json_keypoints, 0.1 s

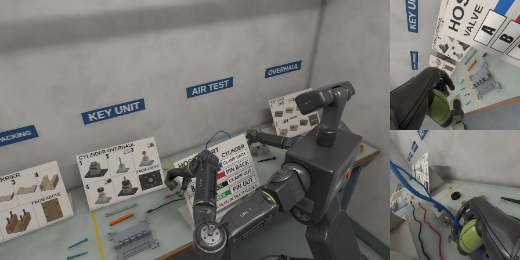R 577 -127 75, -22 84 -50, 96 28 5, 0, tips 19 38 106, 19 60 107, 6 46 63, -10 43 56, -22 42 51. L 405 423 298, 2 60 -80, -100 7 3, 12, tips 18 -28 106, 17 -66 108, 6 -43 74, -10 -40 66, -21 -39 60. Base. Camera -218 854 1055, 63 -58 -52, -70 -72 -5
{"right": {"points": [603.6, -227.5, 135.2, 567.4, -129.7, 75.0, 586.6, -124.1, 75.9], "thumb": [18.6, 37.6, 105.9], "index": [18.6, 59.6, 107.1], "middle": [6.3, 45.6, 62.7], "ring": [-10.3, 43.5, 56.1], "little": [-21.9, 41.9, 50.5]}, "left": {"points": [403.3, 351.3, 393.9, 389.3, 424.4, 298.5, 421.1, 422.1, 297.4], "thumb": [17.9, -27.8, 106.5], "index": [17.3, -66.0, 107.8], "middle": [6.4, -43.2, 74.3], "ring": [-10.0, -40.3, 66.2], "little": [-21.1, -38.7, 59.5]}, "base": [0.0, 0.0, 0.000]}

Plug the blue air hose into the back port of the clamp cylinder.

{"right": {"points": [603.4, -227.5, 132.1, 567.2, -129.7, 71.9, 586.4, -124.1, 72.7], "thumb": [19.8, 47.7, 100.8], "index": [20.1, 50.5, 102.8], "middle": [6.3, 45.7, 61.9], "ring": [-10.6, 43.6, 55.7], "little": [-21.5, 41.9, 50.5]}, "left": {"points": [403.5, 351.4, 393.8, 389.5, 424.5, 298.4, 421.3, 422.2, 297.2], "thumb": [18.5, -28.1, 107.1], "index": [17.2, -65.8, 107.8], "middle": [6.3, -43.2, 74.2], "ring": [-10.0, -40.4, 66.2], "little": [-20.8, -38.6, 59.5]}, "base": [0.0, 0.2, 0.000]}
